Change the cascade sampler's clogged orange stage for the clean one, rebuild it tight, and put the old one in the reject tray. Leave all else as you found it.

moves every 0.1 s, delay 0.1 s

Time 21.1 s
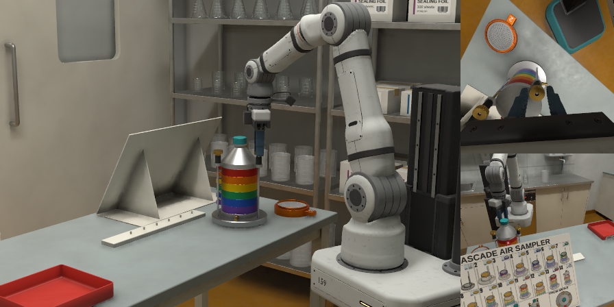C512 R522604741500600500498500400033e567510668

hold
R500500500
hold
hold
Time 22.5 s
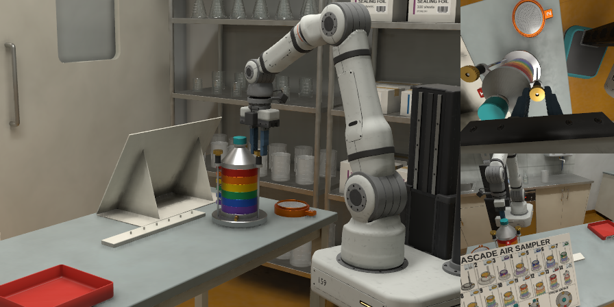C512 R522604741501600500577500437026e567510668

R500500499500438501500
R500500499501438501500
R500500499500438500500
R500500499500438500500
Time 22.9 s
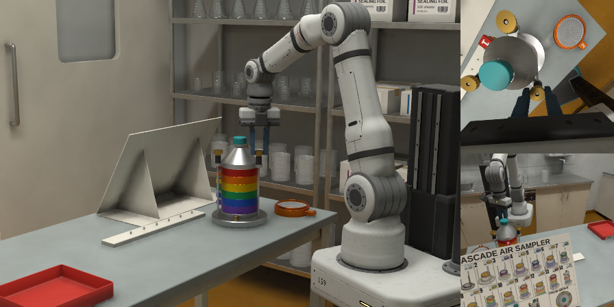C512 R522604741500600500598500521026e567510668

R500500499500438500500
R500500499500439500500
R500500499500439500500
R500500499500439500500
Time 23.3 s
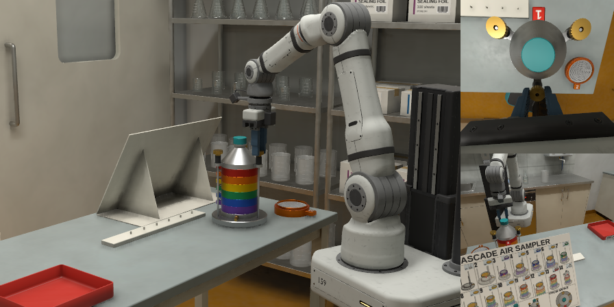C512 R522604741500600500544500590026e567510668

R500500499500439500500
R500500499500439500500
R500500499500439501500
R500500499500439501500
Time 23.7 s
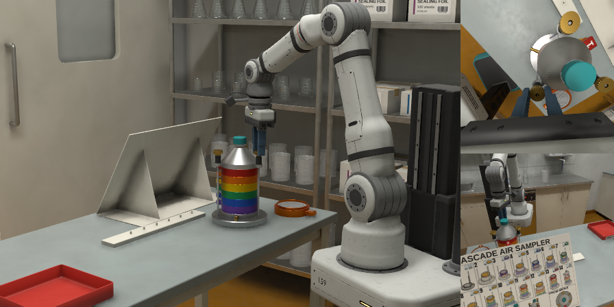C512 R522604741501600500457500590026e567510668

R500500500501439501500
R500500500501439501500
R500500500501439500500
R500500500500443500510
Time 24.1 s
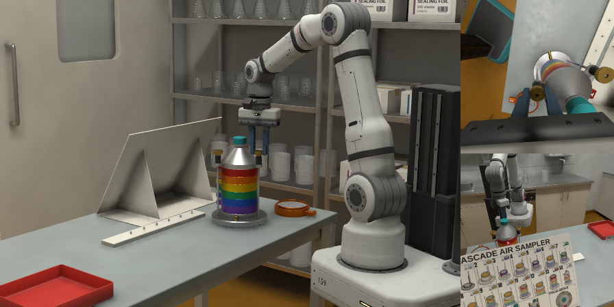C512 R522603741500600500403500523026e567510668

R500500500500464501507
hold
R500499500500498500500
hold
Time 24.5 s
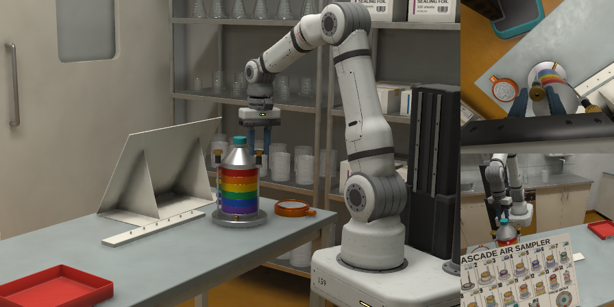C512 R522604741500600500405500469033e567510668

hold
hold
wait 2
R500501500
hold
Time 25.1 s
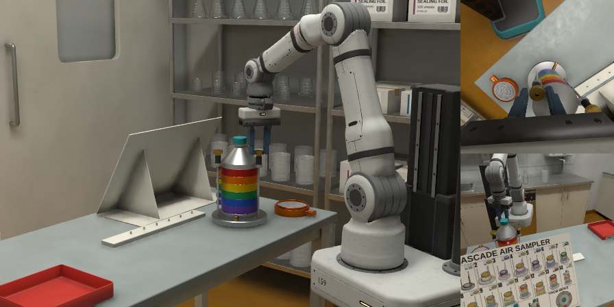C512 R522603741500600500405500469033e567510668

hold
hold
R500500500500525500500
R500500500500550500500
R500500500500560500500
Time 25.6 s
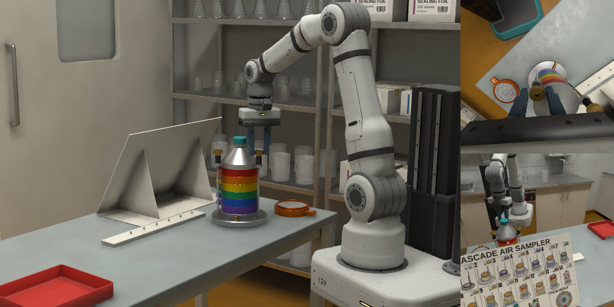C512 R522604741500600500402500482033e567510668

R500500500500560500500
R500499500500561500500
R500499500500561500500
R500500500499561500500
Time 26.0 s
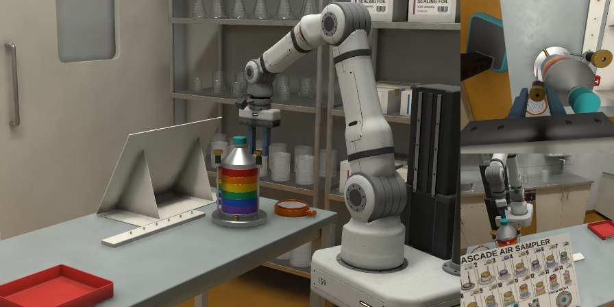C512 R522604741500600500424500565033e568510668

R500500500499561500500
R500500500499561499500
R500500499500561499500
R500500500500561500500
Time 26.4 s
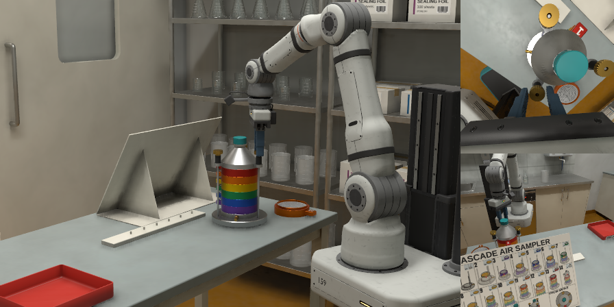C512 R522604741500600500503500600033e567510668

R500500500500561500500
R500500500499561500500
R499500500499561500500
R500499500500561500500
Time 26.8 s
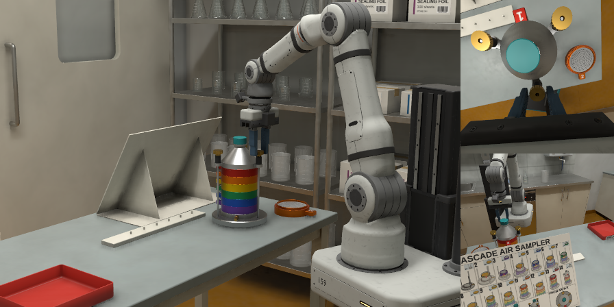C512 R522604741500600500580500560033e567510668

R500500500500561500500
R500500500500561500500
R500500500499561500500
R500500500500560500500
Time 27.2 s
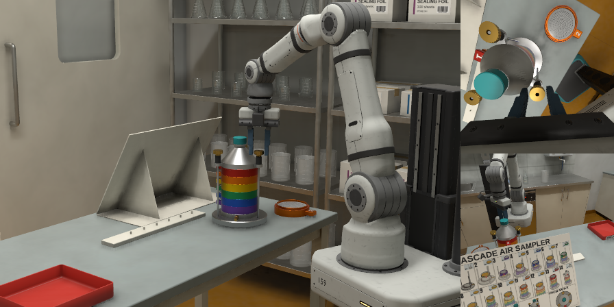C512 R522604741500600500597500475033e567510668

R500500500500560500500
R500500499500561500500
R500499500500561500500
R500499500500561500500
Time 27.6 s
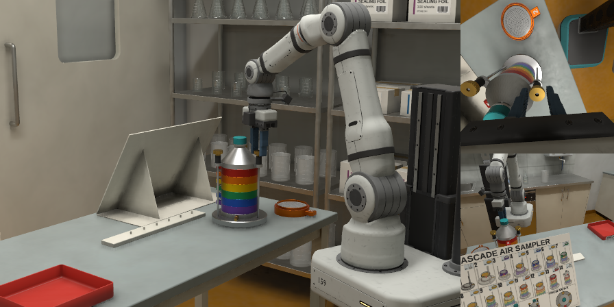C512 R522604741500600500541500409033e567510668

R500500500499557500483
R500500500499536500500
R500500500500514500500
hold
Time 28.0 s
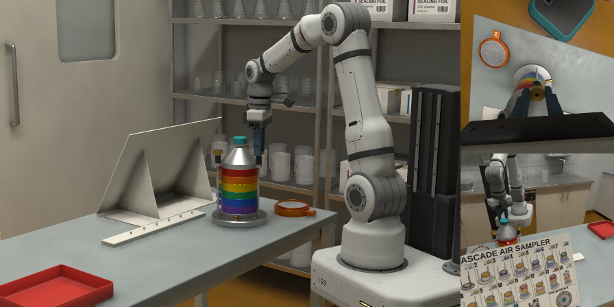C512 R522604741500600500468500405026e567510668

hold
hold
R500500500500474500500
R500500500500450500500
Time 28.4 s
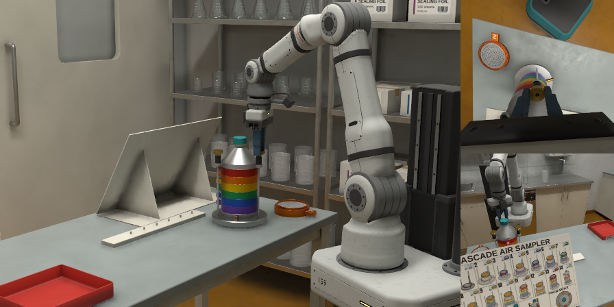C512 R522604741500600500469500405026e567510668

R500500500501440500500
R500500499501439500500
R500500499500439500500
R500500499500439500500
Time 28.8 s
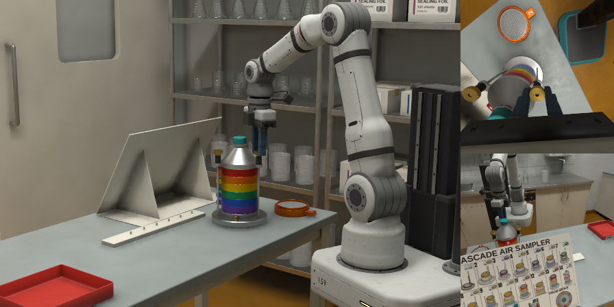C512 R522604741500600500553500415026e567510668

R500500499500439500500
R500500499500439500500
R500500499500439501500
R500500499500439501500
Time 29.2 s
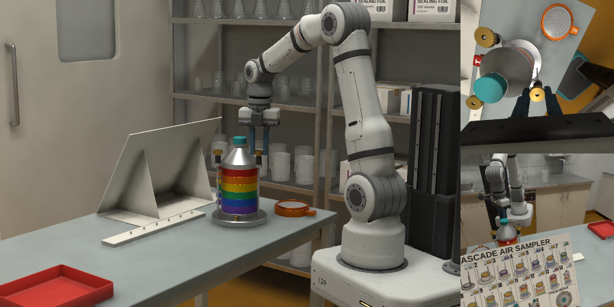C512 R522604741501600500599499489026e567510668

R500500499500439500500
R500500499500439500500
R500500499500439501500
R500500499500439501500
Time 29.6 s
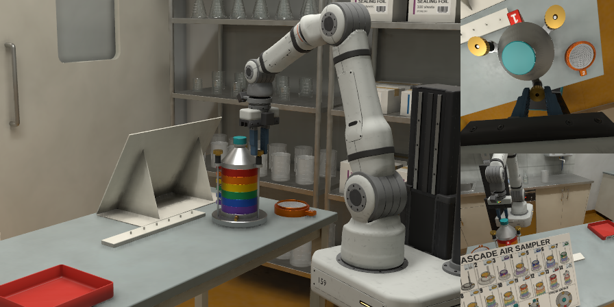C512 R522604741501600500571500571026e567510668

R500500499500439500500
R500500499500439500500
R500500499500439500500
R500500499500439500500
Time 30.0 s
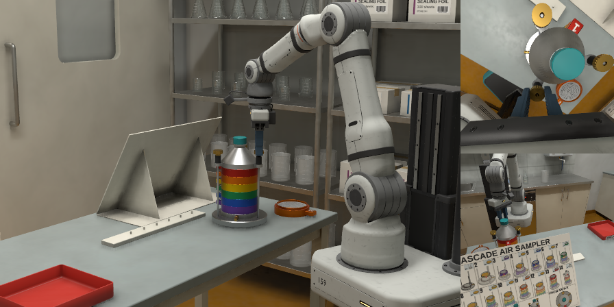C512 R522604741500600500489500599026e567510668

R500500500500439501500
R500500500500439501500
R500500500501439500500
R500500500501439500500
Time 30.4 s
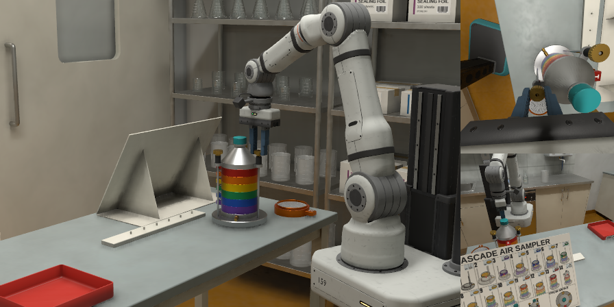C512 R522603741500600500416501554026e567510668

R500500500501439501500
R500500500500443501510
R500500500500464500508
hold
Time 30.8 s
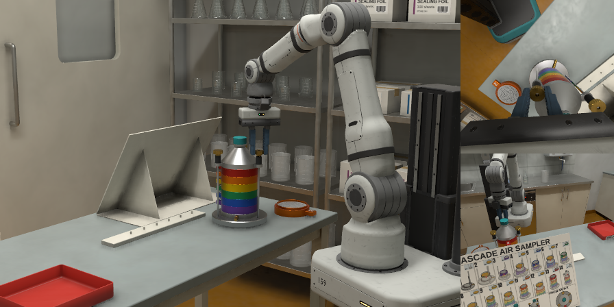C512 R522603741501600500404501473025e567510668

R500500500500498501500
hold
hold
hold
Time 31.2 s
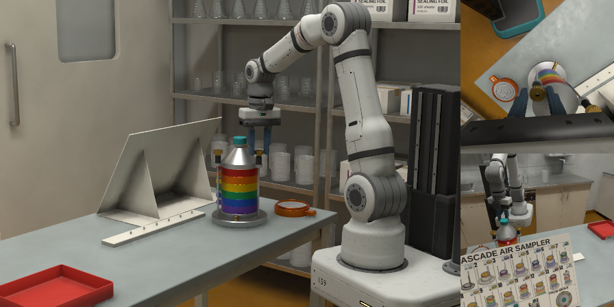C512 R522604741500600500405500469034e567510668

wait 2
R500500500500525500500
R500500500500550499500
R500499499500560499500
R499499500500560500500
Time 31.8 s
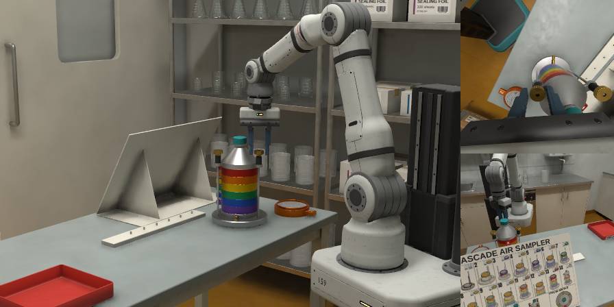C512 R522603741501600500401501515034e567510668

R500500500500560500500
R500500500499561500500
R500500500499561500500
R500500500500561500500
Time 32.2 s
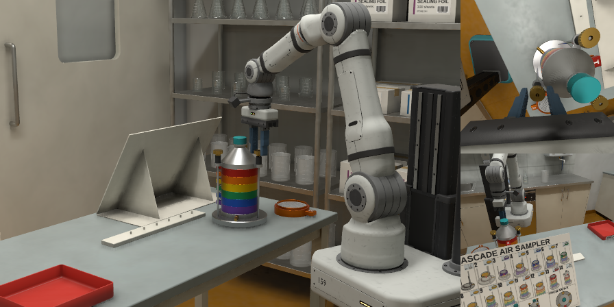C512 R522603741500600500449500586034e567510668

R500500500500560500500
R500500500500560500500
R500500500499561500500
R500500500499561500500
